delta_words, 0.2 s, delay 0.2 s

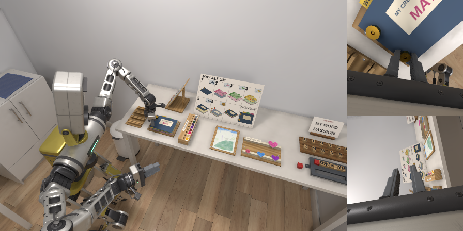R -92 848 515, 86 7 50, 0 99 -14, 23. L -161 1032 969, 0 100 0, 14 0 -99, 21. Base. Camera 1079, -1 70 71, 100 2 0

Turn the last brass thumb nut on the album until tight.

R right 0 L left 1 away 1 cw 36 close 21 B500500500
